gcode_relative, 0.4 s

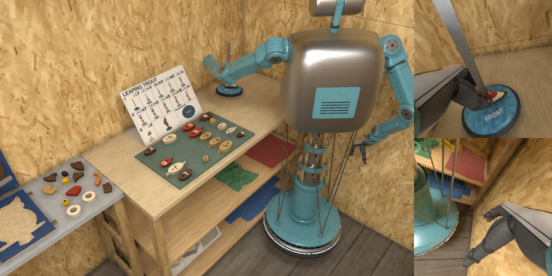R 100 -281 638, -28 3 -96, 91 34 -25, 96, tips 15 -12 123, 21 106 124, 4 106 125. L 506 443 926, -9 -41 -91, -98 21 1, 8, tips 16 -30 125, 16 -62 126, 7 -44 67. Base. Camera -1413 445 1950, 79 7 -61, 5 -100 -5

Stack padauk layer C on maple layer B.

T2 G91 G1 X0.9 Y6.4 Z6.5 A0.0 B0.0 C0.0 S14.4
T2 M100 (thumb) 0.0 7.9 0.3
T2 M100 (index) 0.1 -7.2 0.4
